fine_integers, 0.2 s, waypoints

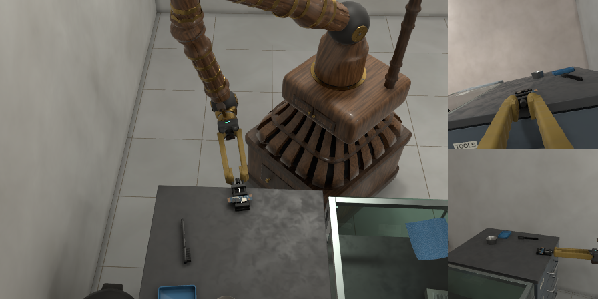R 668 129 15, 57 82 0, 81 -57 -11, 18. Camera 1306 829 1281, -41 -49 -77, -75 67 -2
66831,12935,1504,-16593,-7514,-15670,1833

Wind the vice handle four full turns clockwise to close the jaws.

66834,12936,1522,-16154,-9719,-17262,1833
